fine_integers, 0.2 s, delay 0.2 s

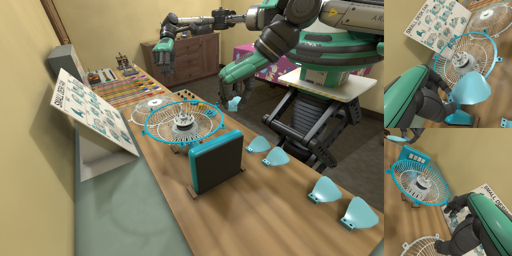R 524 -303 1034, 16 20 -97, 61 75 26, 56, tips 16 11 125, 24 82 126, 6 82 125, -10 41 66, -21 39 60. L 501 62 1030, 2 -2 -100, -75 66 -3, 8, tips 15 -31 124, 15 -63 125, 7 -45 63, -10 -42 56, -22 -41 51. Base. Camera 773 372 1246, -36 -74 -57, -87 49 -9
52412,-30317,103371,10212,28544,3704,5562,1555,1130,12459,2404,8173,12586,634,8210,12526,-962,4057,6621,-2103,3890,5983,50127,6202,103034,-12892,28574,-426,764,1480,-3135,12416,1517,-6314,12528,682,-4483,6314,-1022,-4219,5614,-2176,-4145,5102,0,0,0

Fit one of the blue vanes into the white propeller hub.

52387,-30333,103307,10214,28554,3717,5589,1559,1130,12460,2406,8113,12585,636,8193,12523,-965,4063,6622,-2081,3883,5986,55404,-3917,105284,-17697,25779,-441,0,1581,-4399,12030,1705,-5059,12169,680,-4491,6315,-1014,-4364,5545,-2157,-4205,5033,3,2,1
